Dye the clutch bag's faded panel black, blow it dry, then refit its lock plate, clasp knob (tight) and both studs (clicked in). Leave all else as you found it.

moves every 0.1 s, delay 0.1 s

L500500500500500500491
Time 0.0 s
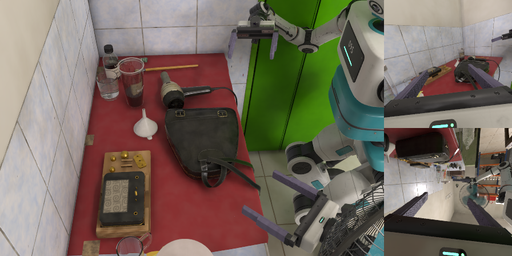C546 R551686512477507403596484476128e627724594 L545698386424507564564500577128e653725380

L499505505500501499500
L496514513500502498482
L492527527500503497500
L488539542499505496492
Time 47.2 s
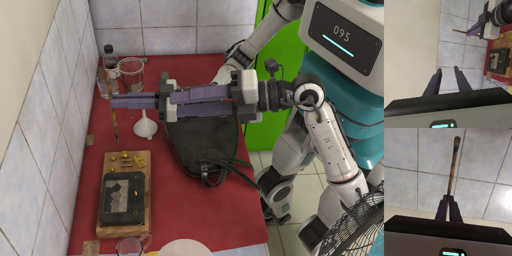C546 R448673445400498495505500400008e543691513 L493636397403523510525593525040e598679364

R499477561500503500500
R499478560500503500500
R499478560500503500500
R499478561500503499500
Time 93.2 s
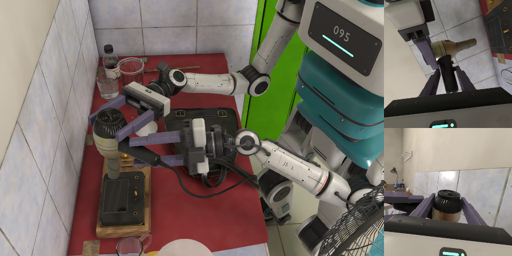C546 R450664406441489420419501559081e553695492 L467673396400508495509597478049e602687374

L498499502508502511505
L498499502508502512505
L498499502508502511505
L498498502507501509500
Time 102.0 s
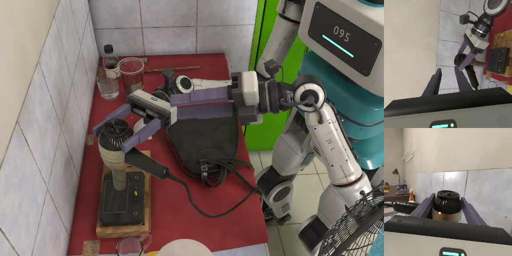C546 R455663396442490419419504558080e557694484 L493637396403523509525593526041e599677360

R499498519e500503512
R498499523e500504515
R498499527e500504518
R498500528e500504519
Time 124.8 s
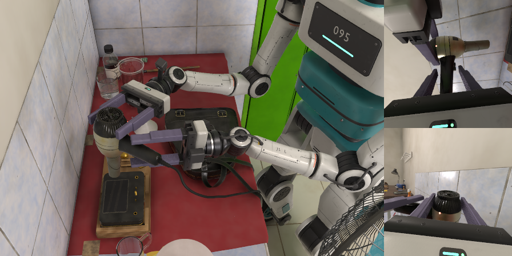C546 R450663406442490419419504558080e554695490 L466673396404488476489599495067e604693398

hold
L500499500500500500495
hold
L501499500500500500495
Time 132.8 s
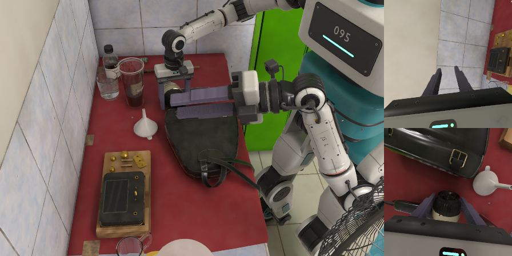C546 R487741511499600494404497474079e548668560 L493636395403523509524594525041e597684377

hold
hold
R500503501
hold
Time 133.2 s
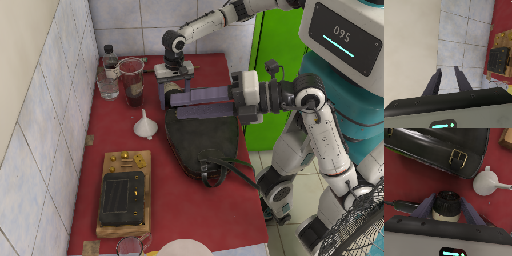C546 R487741511499600494404497474079e548668560 L493636396403523509524594525041e597684377

hold
hold
hold
hold
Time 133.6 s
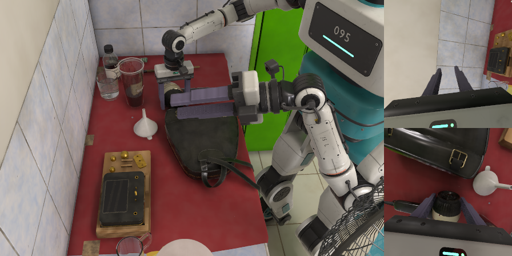C546 R487741511499600494404497474079e548668560 L493636395403523509524594525041e597684377

hold
hold
hold
hold
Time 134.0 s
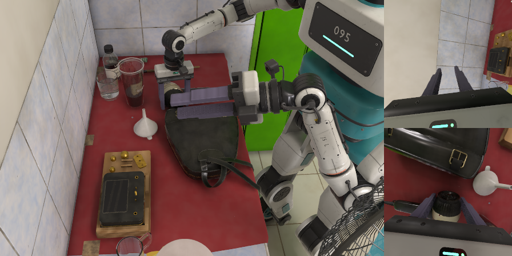C546 R487741511499600494404497474079e548668560 L493636395403523509524594525041e597684377

hold
hold
hold
hold
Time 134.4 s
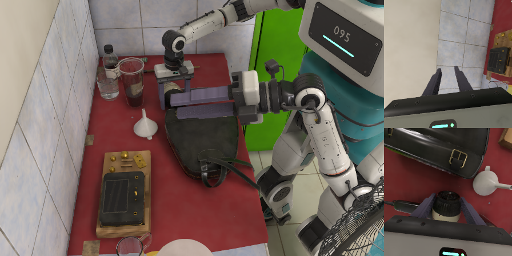C546 R487741511499600494404497474079e548668560 L493636395403523509524594525041e597684377

hold
hold
hold
hold
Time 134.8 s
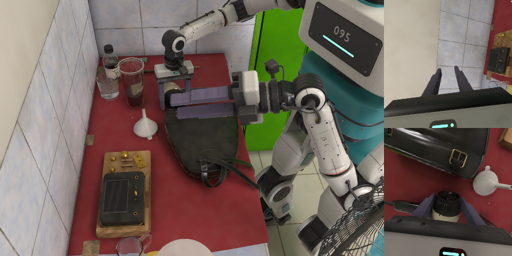C546 R487741511499600494404497474079e548668560 L493636396403523509524594525041e597684377

hold
hold
hold
R500500500499500500500
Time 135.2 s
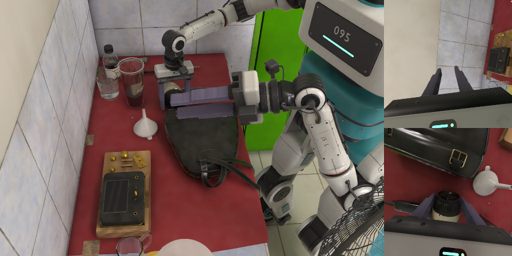C546 R487741511499600494404497474079e548668560 L493636396403523509524594525041e597684377

hold
hold
hold
R500499500499500500500
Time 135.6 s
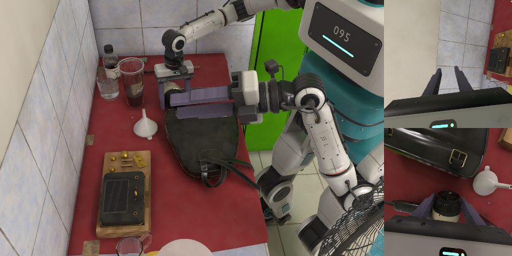C546 R487741511499600493403497474079e548668560 L493636396403523509525594525041e597684377

hold
hold
hold
R500501500501500500533
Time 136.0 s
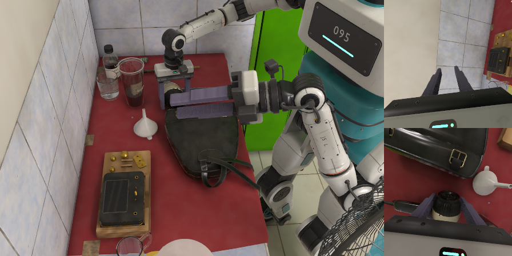C546 R487741511499600492403497474079e548667560 L493636396403523509525594525041e597684377

hold
hold
R500500500
hold
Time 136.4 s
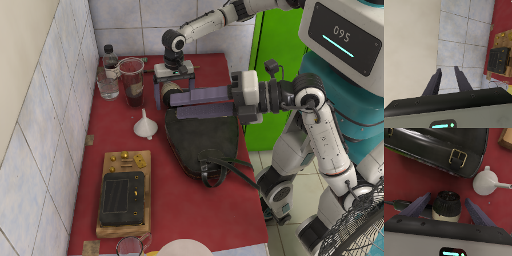C546 R487741511499600493403497474112e548668560 L493636396403523509525594525041e597684377

hold
R500499500
R500496500501499500500
R500491500
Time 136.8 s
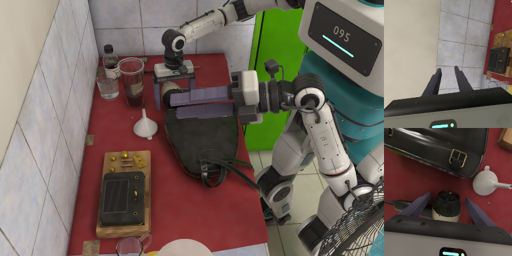C546 R487740511499600493403497474112e548667560 L493636396403523509525594525041e597684377

R500479501501500501500
R500467501
R501460495499500501500
R502459487498500502500
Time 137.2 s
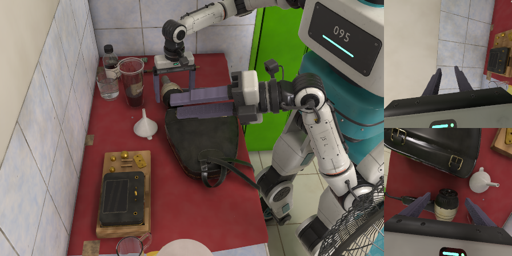C546 R487729511498600494404496474112e547664562 L493636396403523509525594525041e597684377

R504463474498500504500
R506469460496500507500
R507474449495500509500e491515484
R508477442494501510500
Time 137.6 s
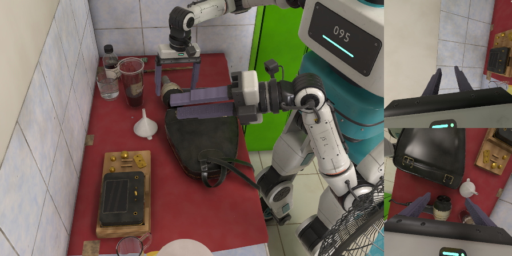C546 R489714497489599489404487474112e544661562 L493637396403523509525594525041e597684377

R508478439493501510500
R508478438493500510500
R508477438493500511500
R508477439493500511500e484521453
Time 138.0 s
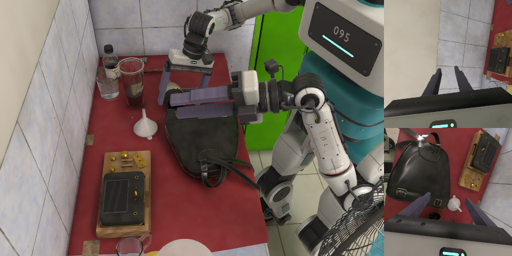C546 R493704470473594481408469477112e537670549 L493636396403523509525594525041e597684377

R507479445494500510500
R507482452495500508500
R505487465496500506500
R503492479497500504500
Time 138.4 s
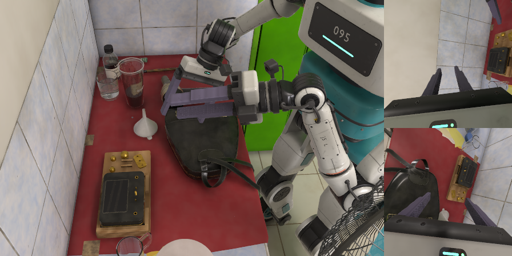C546 R496695447460588474413455481112e530677529 L493636396403523509525594525041e597684377

R501496490
hold
hold
hold
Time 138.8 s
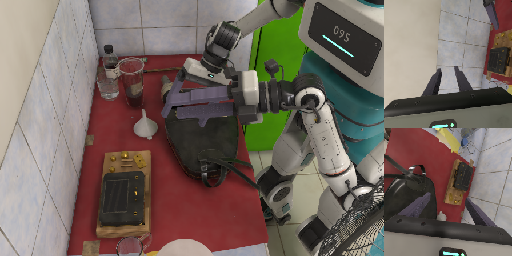C546 R496694443458586472414452481112e529678524 L493636396403523509525594525041e597684377

hold
B500500499
B500500489
B500500472
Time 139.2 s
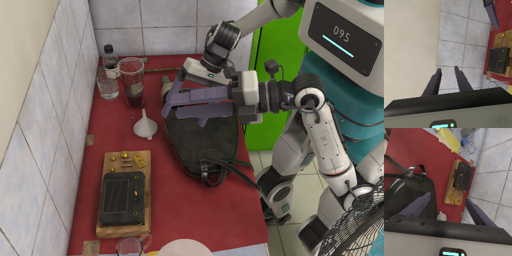C546 R496694444458586472414452482112e529678524 L493637396403523509525594525041e597684377

R500500501 B501500459
R500500502 B501500459
B501500471
B500500488
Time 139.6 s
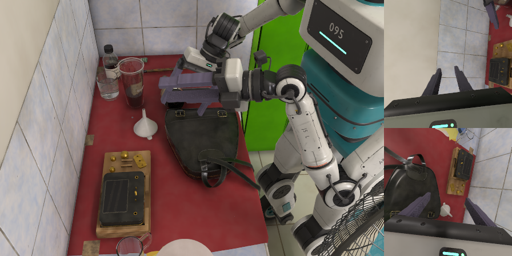C546 R495694458455586477413452492112e536678534 L486637411405523520527594522041e588684380

R500500498
B500500500
B500500498
B500500496
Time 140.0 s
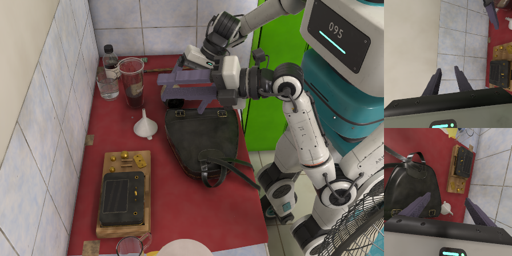C546 R495694460455586477412452493112e538678535 L486636412405523521528594522041e586684381

B500500495
B500500494
B500500493
B500500492
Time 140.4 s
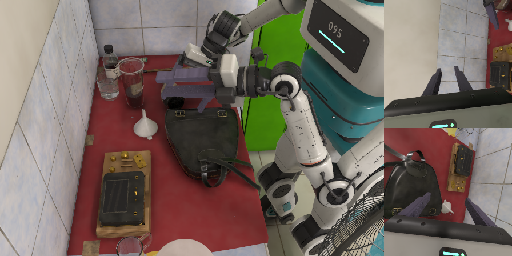C546 R495694462455586478412452494112e539678537 L485636414405523523528594522041e585684381

B500500491
B500500491
B501500490
B501500489
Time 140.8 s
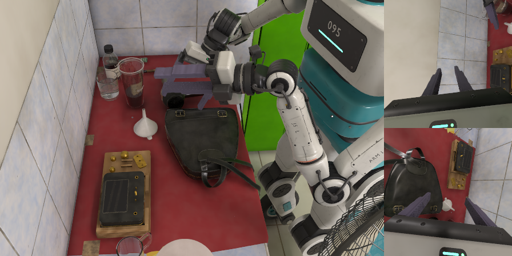C546 R495694465454586479412452496112e541678539 L484636418406523525529594521041e583684382

B500500488
B500500487
B500500486
B500500486
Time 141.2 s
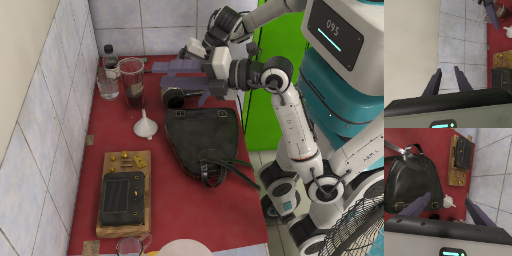C546 R495694470453586481412452500112e544678541 L482636423407523529529594520041e580684383

B500500486
B500500485
B500500484
B501500484
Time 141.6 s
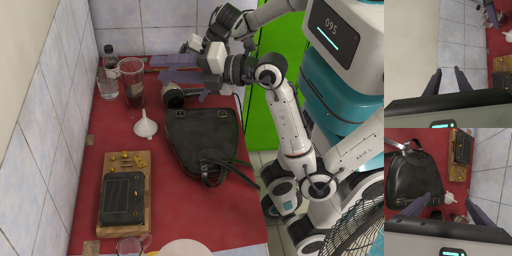C546 R496694475452586483412452504112e547678545 L481637430408523533530594518041e577684385

B501500483
B500500483
B500500483
R501500500 B500500483
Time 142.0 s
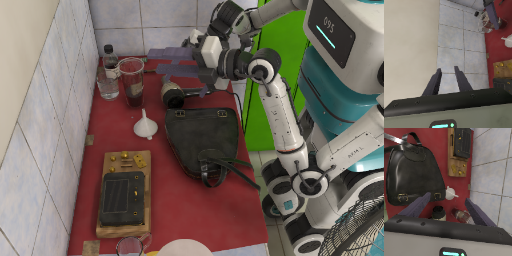C546 R497694482452586486412452508112e552678548 L479637437410523538531594517041e573684388

B500500482
B500500482
B501500482
B501500482
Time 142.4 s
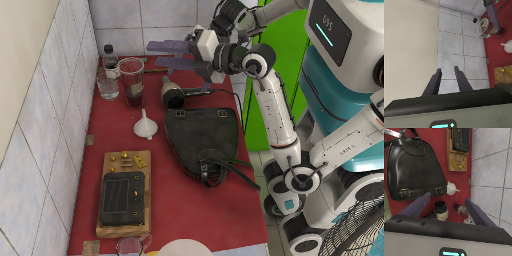C546 R498694488451586488413452513112e557678552 L478636445413523543532594515041e569684390

B500500482
B500500483
B500500483
B500500483
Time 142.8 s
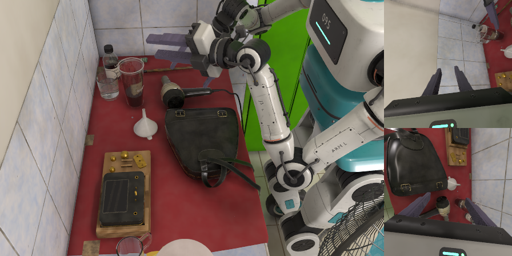C546 R500694495450586491414452518112e562678555 L478636452415523547533594513041e565684393

B500500483
B501500484
B501500484
B500500484
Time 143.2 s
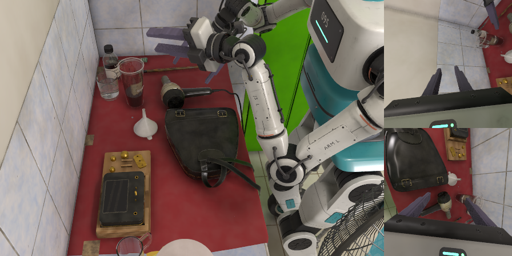C546 R502694501450586494415452522112e567678558 L477636460417523552533594512041e562684396

B500500485
B500500486
B500500486
B500500487
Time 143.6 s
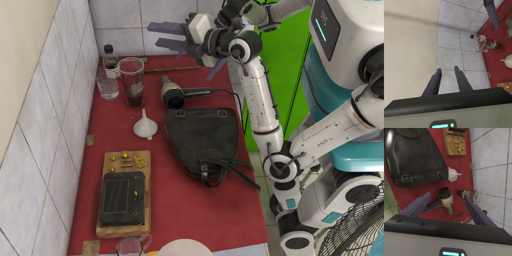C546 R504694506450586496416452526112e571678561 L477637466420523555534594510041e559684399

B500500488
B500500488
B501500489
B501500490
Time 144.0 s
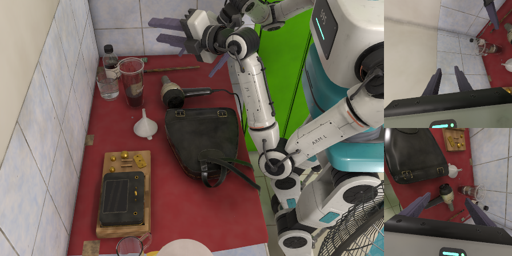C546 R506694511450586498417452529112e575678562 L478636472422523558534594509041e557684401

B500500491
B500500492
B500500493
B500500494
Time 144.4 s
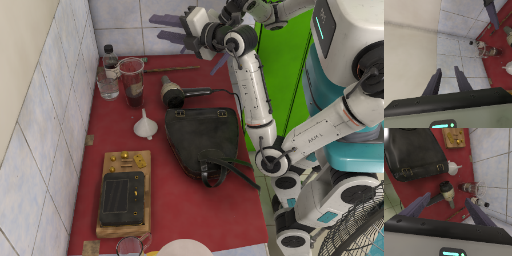C546 R507694514450586499418452531112e578678564 L478636475424523560534594508041e555684403

B500500494
B500500495
B500500497
B500500498
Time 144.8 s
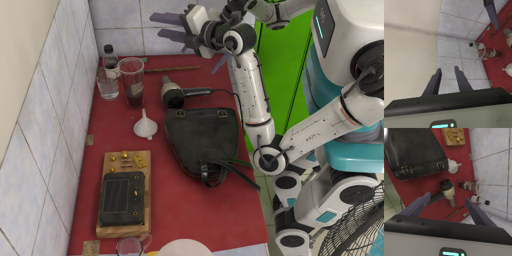C546 R508694516450586500418452533112e580678564 L478636478425523562535594507041e554684404

hold
hold
B500500498
B500500495
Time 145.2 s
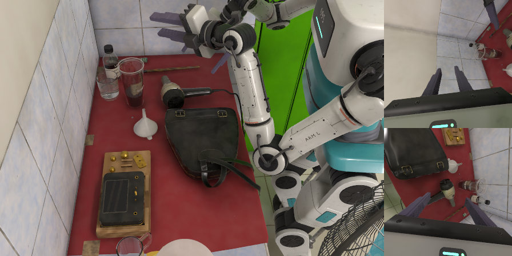C546 R508694516450586500419452533112e580678564 L478636478425523562535594507041e554684404

B500500493
B500500491
B500500489
B500500487
